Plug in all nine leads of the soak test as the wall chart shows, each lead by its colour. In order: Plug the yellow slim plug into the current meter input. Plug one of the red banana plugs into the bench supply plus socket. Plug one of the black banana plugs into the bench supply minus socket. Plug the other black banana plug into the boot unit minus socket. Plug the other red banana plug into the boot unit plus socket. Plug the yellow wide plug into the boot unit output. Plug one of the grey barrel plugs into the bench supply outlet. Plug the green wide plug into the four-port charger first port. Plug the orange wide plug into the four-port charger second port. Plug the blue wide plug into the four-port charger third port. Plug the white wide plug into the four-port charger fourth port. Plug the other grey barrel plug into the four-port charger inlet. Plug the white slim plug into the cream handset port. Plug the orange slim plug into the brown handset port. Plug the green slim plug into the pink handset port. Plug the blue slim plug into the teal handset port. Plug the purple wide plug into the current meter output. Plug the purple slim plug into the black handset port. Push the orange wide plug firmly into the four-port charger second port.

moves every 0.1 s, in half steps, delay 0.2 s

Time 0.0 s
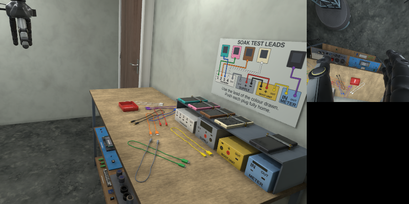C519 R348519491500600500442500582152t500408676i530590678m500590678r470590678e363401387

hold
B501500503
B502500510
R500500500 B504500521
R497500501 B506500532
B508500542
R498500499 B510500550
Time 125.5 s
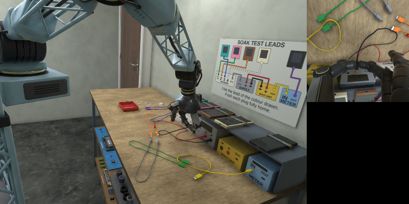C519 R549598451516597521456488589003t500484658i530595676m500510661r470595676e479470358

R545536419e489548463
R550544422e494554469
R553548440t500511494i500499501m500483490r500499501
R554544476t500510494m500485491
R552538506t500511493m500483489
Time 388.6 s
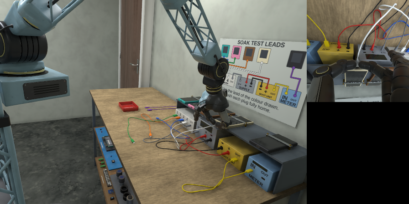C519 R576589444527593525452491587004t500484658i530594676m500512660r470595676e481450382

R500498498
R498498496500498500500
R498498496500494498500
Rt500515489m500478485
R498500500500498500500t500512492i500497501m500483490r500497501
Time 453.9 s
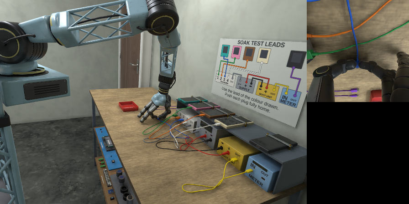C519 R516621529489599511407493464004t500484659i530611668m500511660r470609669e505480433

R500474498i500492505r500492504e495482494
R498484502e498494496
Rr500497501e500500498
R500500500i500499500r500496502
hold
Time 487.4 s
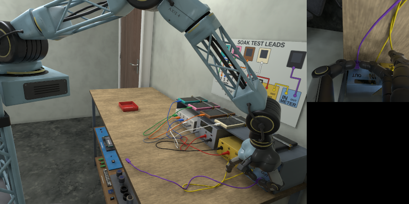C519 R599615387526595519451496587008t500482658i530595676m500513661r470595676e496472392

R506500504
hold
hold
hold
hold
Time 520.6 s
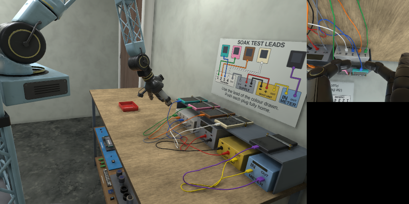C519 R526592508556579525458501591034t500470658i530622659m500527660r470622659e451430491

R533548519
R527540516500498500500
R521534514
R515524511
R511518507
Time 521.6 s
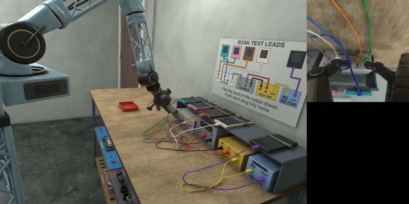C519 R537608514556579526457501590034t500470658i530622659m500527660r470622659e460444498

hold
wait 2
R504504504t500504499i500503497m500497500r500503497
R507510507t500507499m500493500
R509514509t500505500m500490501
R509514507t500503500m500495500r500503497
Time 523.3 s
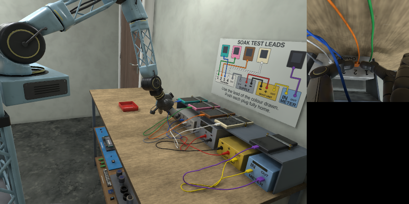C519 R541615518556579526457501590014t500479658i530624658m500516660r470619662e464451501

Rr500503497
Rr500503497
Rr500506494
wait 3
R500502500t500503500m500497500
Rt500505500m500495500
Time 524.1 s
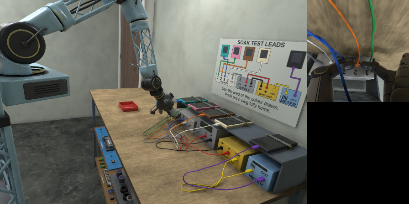C519 R541615517556579526457501590013t500481658i530624658m500517660r470619662e464452501

R500502500
Rt500499500m500495500
Rm500495500
R502500500t500498500m500495500
R504500498m500499500
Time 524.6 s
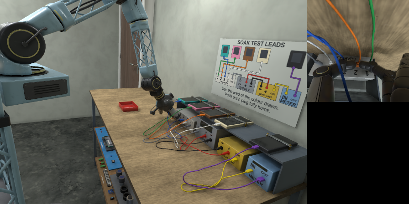C519 R541615517556579526457501590005t500483658i530624658m500512660r470619662e464452501

R506500498t500504499i500500499m500497498r500505496
R508500499t500507497i500497503m500493496r500501499
R508498501t500509496i500493506m500489494r500496503
R512500503i500492506r500493506
R514500505i500491507r500494504
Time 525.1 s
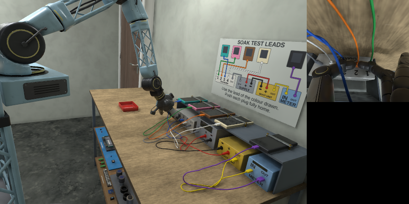C519 R542615517556579526457501590004t500483658i530620661m500510659r470619662e464452501

R516500505i500493505r500496503
R517500507i500494504r500496503
Rr500495503
Ri500496502r500498501
Ri500496502r500499500
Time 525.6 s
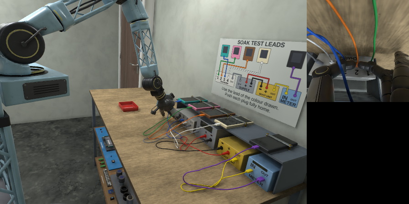C519 R543615517556579525457501591004t500483658i530608670m500510658r470609669e465452500

Ri500495503r500497502
Ri500495503r500495503
hold
hold
hold
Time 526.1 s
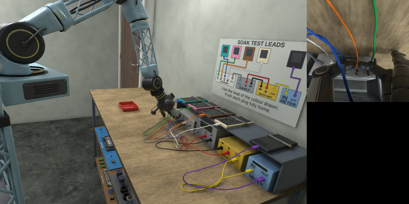C519 R543615517556579525458501591004t500483658i530601674m500510658r470603673e465452500

hold
Ri500499500r500498501
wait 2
R514500505t500504498m500494498
R510500503t500501500m500499500r500501500
R506500502t500499500m500501500
R504498500
R502498498t500498500m500502501
R500498498t500498500
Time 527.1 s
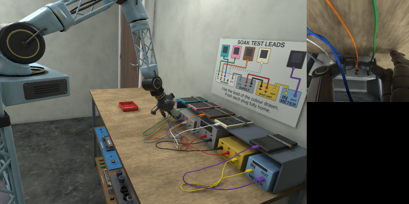C519 R543615517556579526457501590004t500482659i530599674m500509657r470602674e465452500

R494490498t500495500i500502499m500507501r500501499
R488482495t500493499i500513492m500513501r500508495
R483478491t500491499i500516490m500514501r500516488
R481478490t500492499i500516489m500511501r500515489
R481480492t500495500i500513490m500506501r500508494
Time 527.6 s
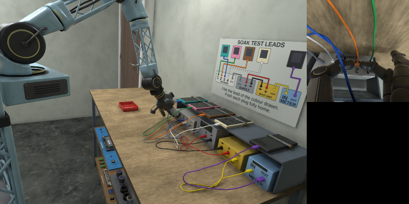C519 R541613516556579526457501590019t500476658i530607670m500519659r470607671e463449499

R484480495i500509493
R490488495i500506495r500505496
R494496498r500505496
R498500500r500505496
Rr500505496
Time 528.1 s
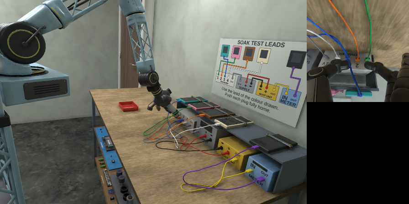C519 R537608514556579526457501590034t500470658i530623658m500527660r470618663e460445498

Rr500505496
hold
hold
Rr500502498
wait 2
R491484493t500497500m500503500e495484490
R479468486e483466483
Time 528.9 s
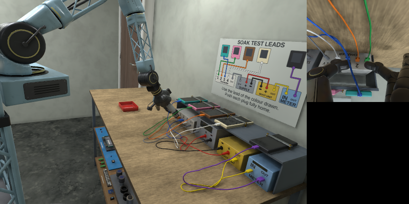C519 R537608514556579526457501590034t500470658i530624657m500527660r470623659e460445498

R464448477t500498500m500503500e470448475
R456438474e458436469
R462434479498502506500e457430460
R473440486495502514500
R487444493490502521500
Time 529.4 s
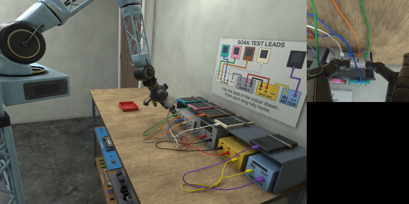C519 R530599510556579526457501590039t500468658i530624657m500530660r470623659e454435494

R494444496488502529500
R502444496485502531500
R508446495485502533500
R510446499487502533500
R510442499487502533500e525484418
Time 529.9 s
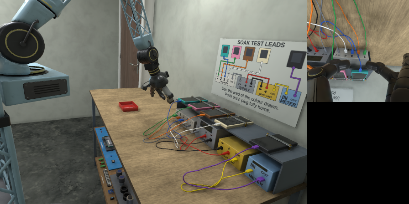C519 R526584508541589518459501591040t500468658i530624657m500531660r470623659e448419477

R508446499490500527500e515490443
R506452500492500521500
R504470500
R502486500500500506500
hold
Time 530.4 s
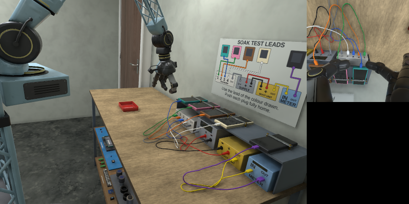C519 R527571507519598508459501591040t500468658i530624657m500531660r470623659e452415460

hold
hold
R500500500
hold
hold
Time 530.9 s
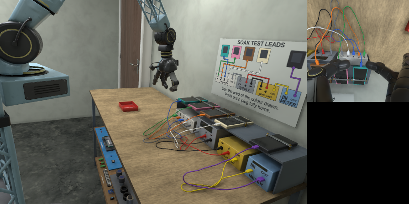C519 R527569507516598508459500591040t500468658i530624657m500531660r470623659e452414459

R500500500
hold
hold
hold
hold
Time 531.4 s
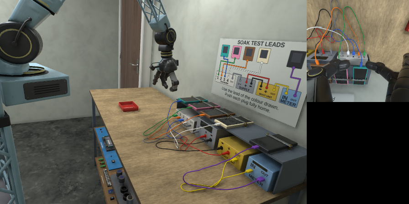C519 R528569507516598508459500591040t500468658i530624657m500531660r470623659e452414458

done
